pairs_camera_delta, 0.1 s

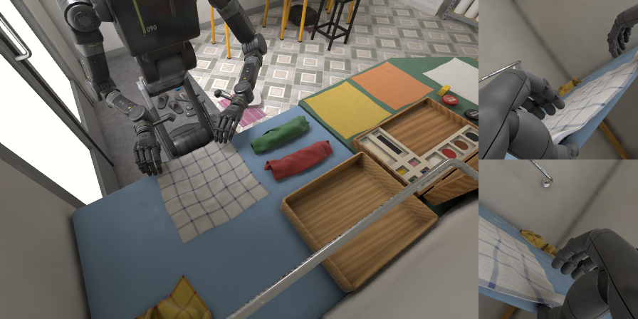R -268 34 769, 27 96 11, 20 6 -98, 49, tips 15 11 124, 21 75 126, 4 75 125, -13 76 122, -27 78 109. L -68 -75 842, -25 96 12, 24 -6 97, 45, tips 16 -15 124, 21 -75 126, 4 -75 125, -13 -76 122, -28 -77 109. Base. Camera 663, -2 -57 -82

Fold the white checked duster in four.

R: position x=-1 y=-1 z=+3 grip=-6 thumb thumb_x=+1 thumb_y=+11 thumb_z=-1 index index_x=+0 index_y=-1 index_z=-1 middle middle_x=+0 middle_y=+1 middle_z=-1 ring ring_x=+0 ring_y=-3 ring_z=+0 little little_x=+0 little_y=-4 little_z=+0 | L: position x=+1 y=-1 z=+2 rotation rx=-0.2 ry=+0.0 rz=+0.0 grip=-7 thumb thumb_x=-1 thumb_y=-10 thumb_z=-1 index index_x=+0 index_y=+3 index_z=-1 middle middle_x=+0 middle_y=+1 middle_z=-1 ring ring_x=+0 ring_y=+5 ring_z=+0 little little_x=+0 little_y=+4 little_z=+0 | base forward=+0 left=+0 turn_left=+0.0
